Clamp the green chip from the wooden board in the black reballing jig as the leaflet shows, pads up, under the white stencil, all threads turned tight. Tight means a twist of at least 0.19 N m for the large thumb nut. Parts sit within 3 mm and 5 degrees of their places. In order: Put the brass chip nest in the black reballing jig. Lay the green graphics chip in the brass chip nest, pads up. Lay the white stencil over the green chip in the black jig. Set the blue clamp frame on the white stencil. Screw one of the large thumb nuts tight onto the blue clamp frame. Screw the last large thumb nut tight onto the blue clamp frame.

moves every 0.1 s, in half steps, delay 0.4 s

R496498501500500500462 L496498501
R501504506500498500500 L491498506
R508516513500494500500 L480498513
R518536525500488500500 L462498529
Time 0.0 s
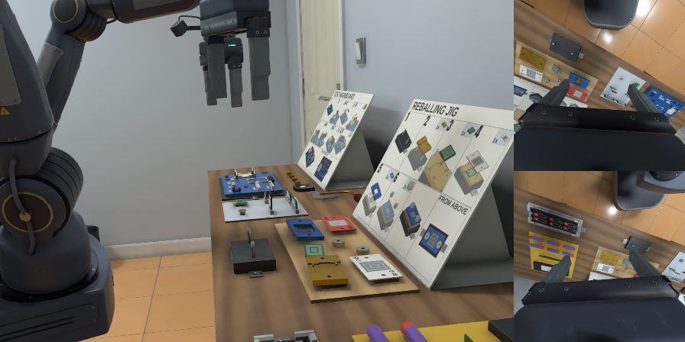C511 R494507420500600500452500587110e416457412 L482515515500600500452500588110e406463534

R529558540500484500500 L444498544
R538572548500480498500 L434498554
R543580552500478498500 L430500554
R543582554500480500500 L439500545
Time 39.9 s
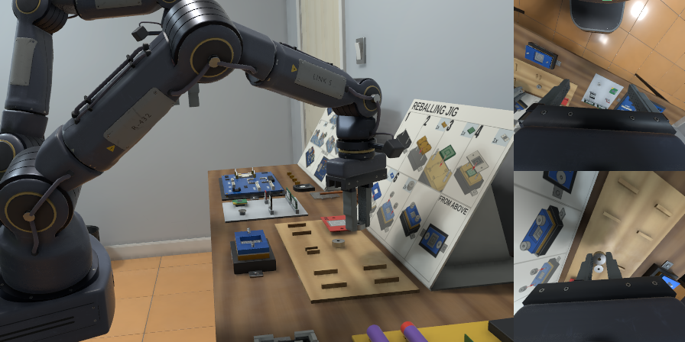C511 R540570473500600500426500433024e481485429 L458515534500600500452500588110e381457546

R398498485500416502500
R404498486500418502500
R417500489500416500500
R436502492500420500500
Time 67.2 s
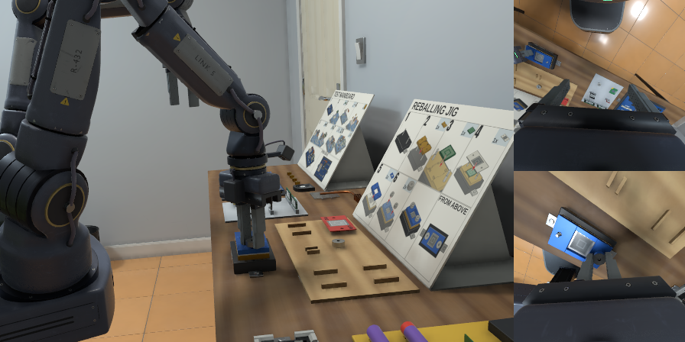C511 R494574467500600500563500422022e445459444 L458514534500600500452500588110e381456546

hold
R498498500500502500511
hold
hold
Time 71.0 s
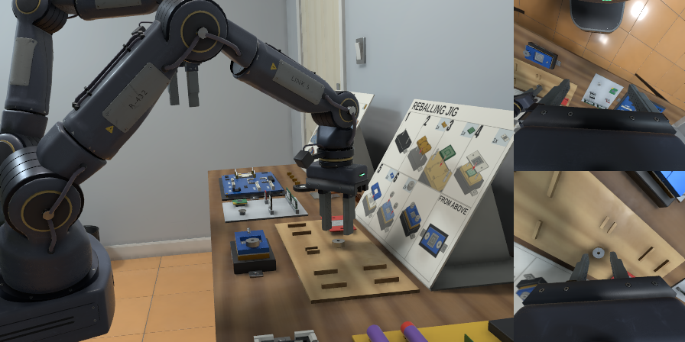C511 R534576486499600500428499569039e476480449 L458515534500600500452500588110e381457546

R498512500500500498461
hold
R498500500
hold
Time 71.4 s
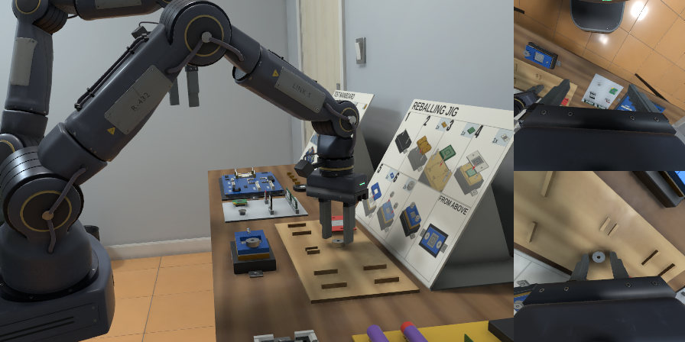C511 R534581486499600500428499569039e477482450 L458515534500600500452500588110e381457546

hold
hold
R498498498500496500500
R498490498500480500500
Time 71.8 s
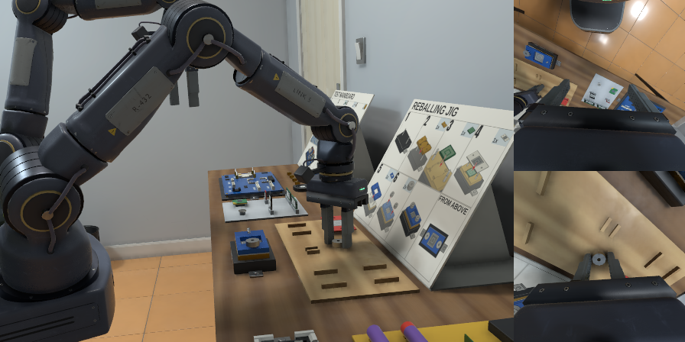C511 R534583486500600500428500569024e478482450 L458515534500600500452500588110e381457546

R498476500500460500500
R498456500500430500500
R496442501500402500500
R484442499500392500500
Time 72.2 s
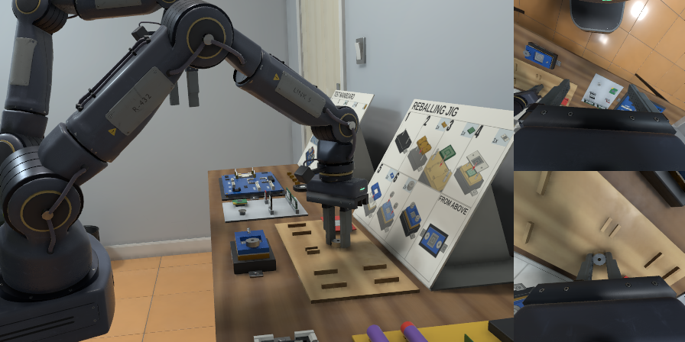C511 R534583486500600500427500568023e478482450 L458515534500600500452500588110e381457546

R465452500500390500500
R441472500500386500500
R425488500500386500500
R417496502500388500500
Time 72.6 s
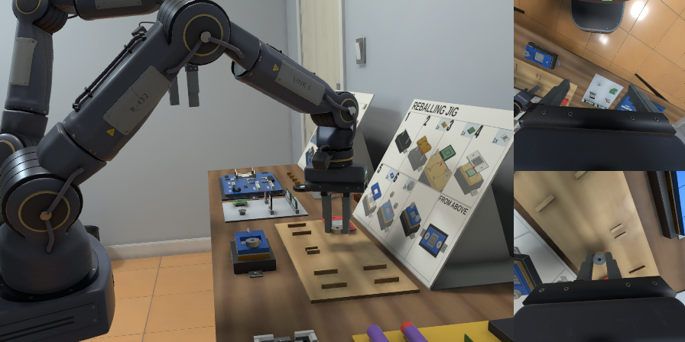C511 R534575486500600500403500524023e477480445 L458515534500600500452500588110e381457546

R415498502500390500500
R415498502500390500500
R417498502500390500500
R423498501500390500500
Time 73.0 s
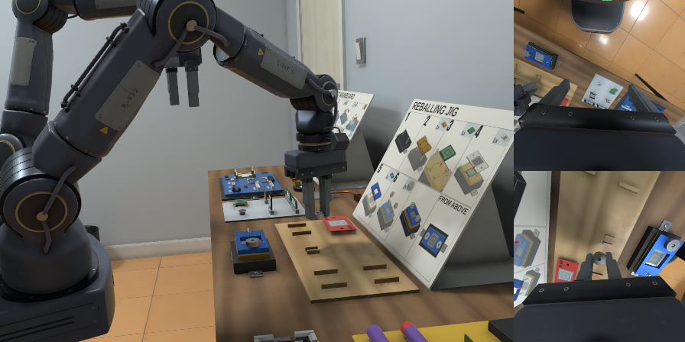C511 R523568486500600500418500443023e472475437 L458515534500600500452500588110e381457546

R429500502500386502500
R445502501500386502500
R460506501500392500500
R476508500500410500500
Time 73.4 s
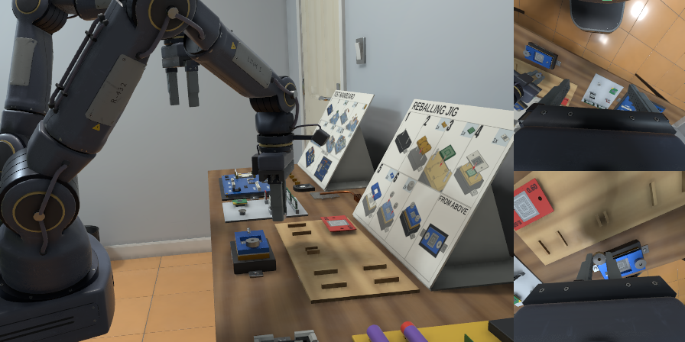C511 R505568487500600500488500401023e466471431 L458515534500600500452500588110e381457546

R490508500500438500500
R496506499500468500500
R498502498500488500500
hold
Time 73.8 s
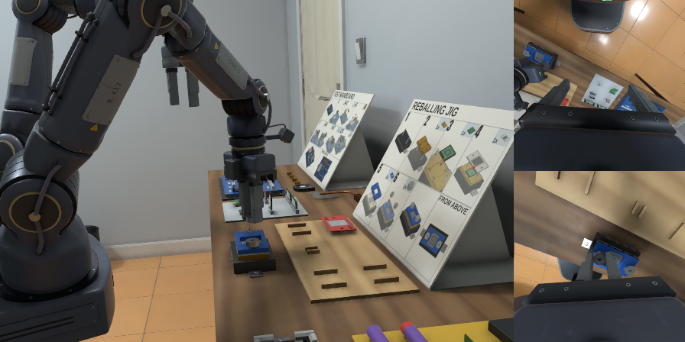C511 R493569487500600500566500425023e464470426 L458515534500600500452500588110e381457546

R498498500
hold
hold
hold
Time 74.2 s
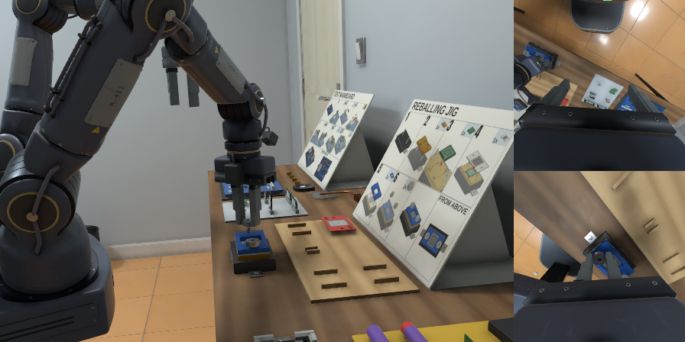C511 R492570487500600500585500448023e466471425 L458515534500600500452500588110e381457546

R498502500
R498504500
R498506498
R498506498
R498506500
R498506500
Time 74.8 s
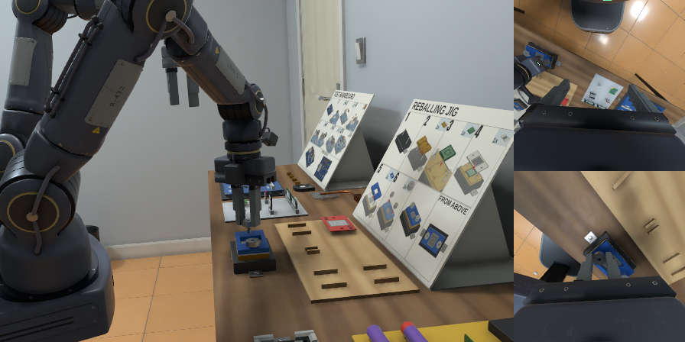C511 R492571487500600500585500448023e466471425 L458515534500600500452500588110e381457546

R498504500
R498502500
hold
hold
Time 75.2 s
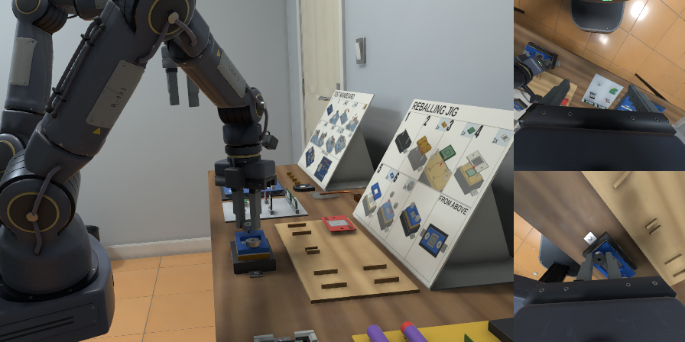C511 R492572487500600500585500448023e467472426 L458515534500600500452500588110e381457546

R498502500500546500500
R498500500500594500500
R498500500500612500500
R498500500500612500500
R498500500500612500500
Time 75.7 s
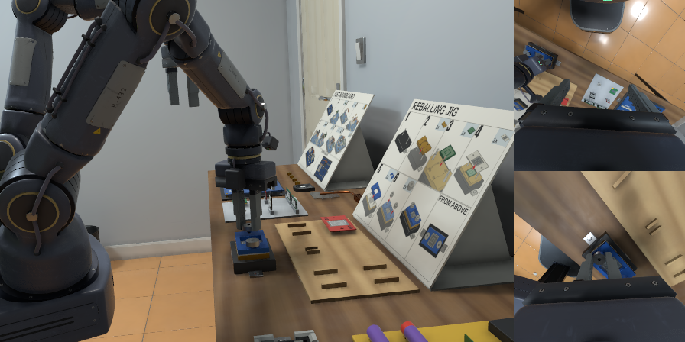C511 R492573487500600500583500445023e467472426 L458515534500600500452500588110e381457546

R496500501500612500500
R496500501500612500500
R496500501500612500500
R496500501500612500500
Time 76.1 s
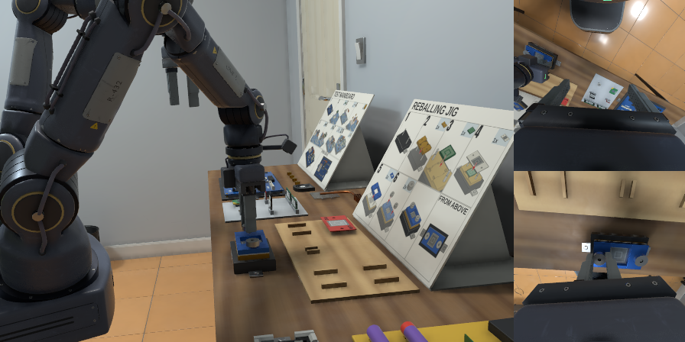C511 R492573487500600500516500401022e464469429 L458515534500600500452500588110e381457546

R496500501500610500500
R496500501500612500500
R498500500500610500500
R498498502500610500500
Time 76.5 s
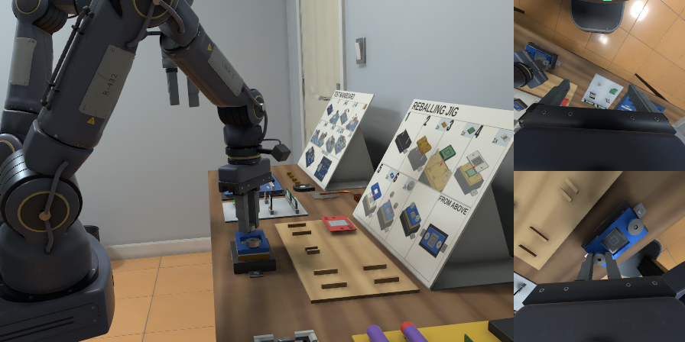C511 R492573487500600500445500416022e461467433 L458515534500600500452500588110e381457546

R498498502500610500500
R498498502500610500500
R498498502500610500500
R498498502500610500500
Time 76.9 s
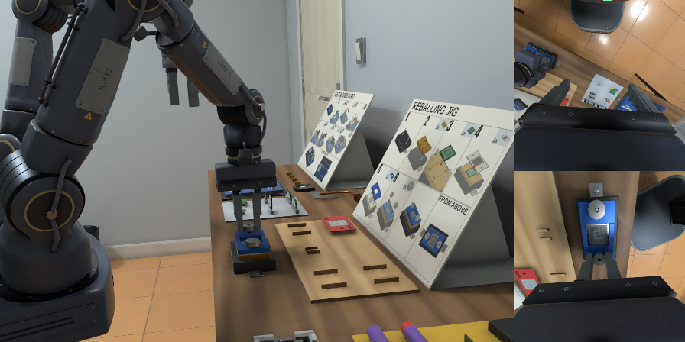C511 R492573487500600500400500496022e458465436 L458515534500600500452500588110e381457546

R498498502500610500500
R498498502500610500500
R498498500500610500500
R498498500500612500500
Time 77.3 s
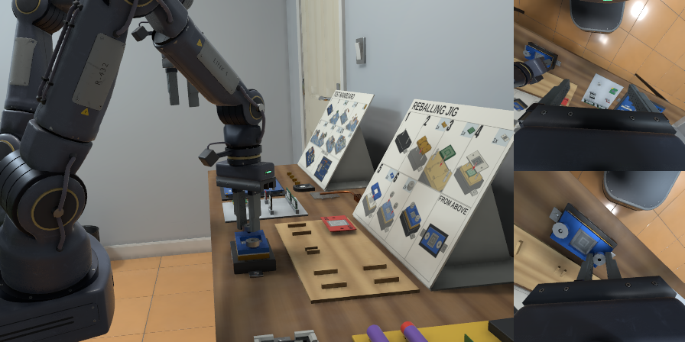C511 R492573487500600500423500563022e455463440 L458515534500600500452500588110e381457546

R498498500500612500500
R498498500500610500500
R498498500500610500500
R498498500500612500500
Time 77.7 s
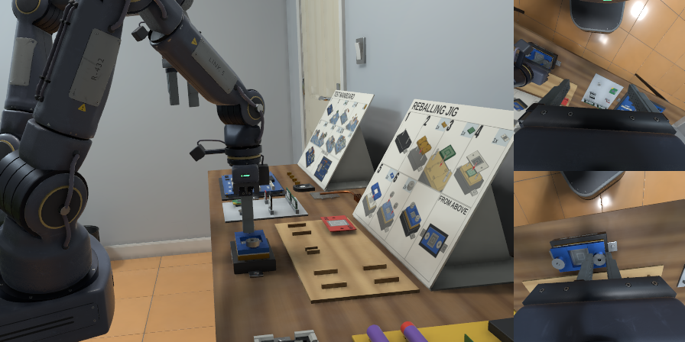C511 R492573487500600500505500600022e452462444 L458515534500600500452500588110e381457546

R498498500500610500500
R498498500500612500500
R498498500500610500500
R498498500500612500500
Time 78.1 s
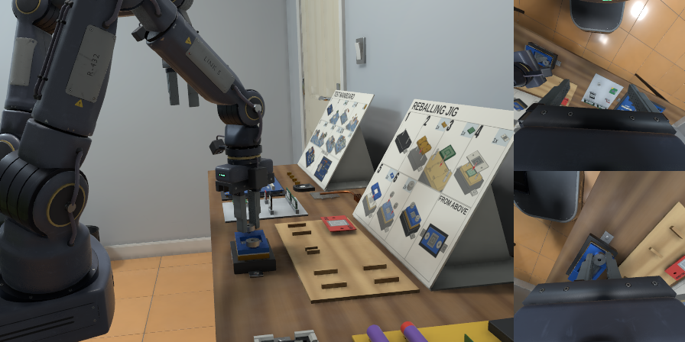C511 R492573487500600500578500563022e449461449 L458515534500600500452500588110e381457546

R498498500500606500510
R498498500500564500500
hold
hold
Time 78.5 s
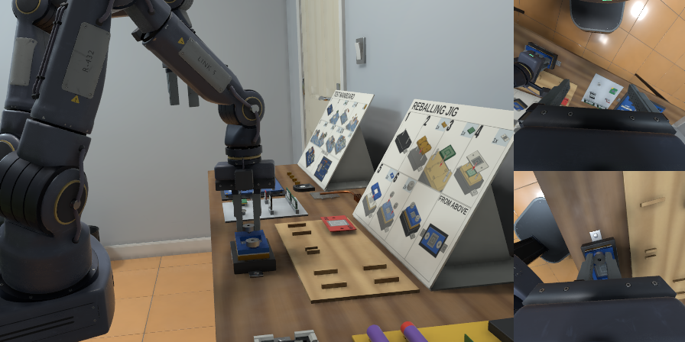C511 R492573487500600500599500484022e444460456 L458515534500600500452500588110e381457546

R498500498500492500500
R498500498500454500500
R498498498500412500500
R500498498500392500500
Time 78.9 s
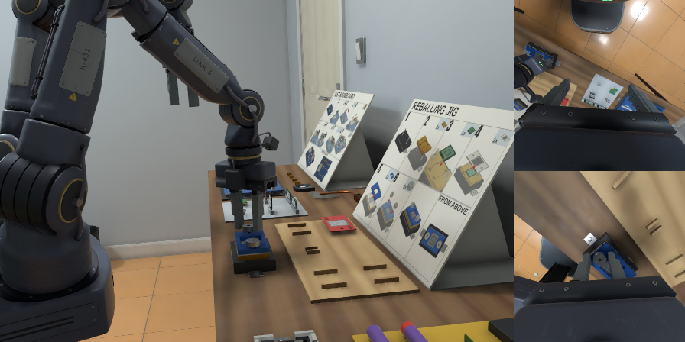C511 R492573488500600500585500447032e441460461 L458514534500600500452500588110e381457546

R500498498500390500500
R498498498500388500500
R498498500500390500500
R498500500500388500500
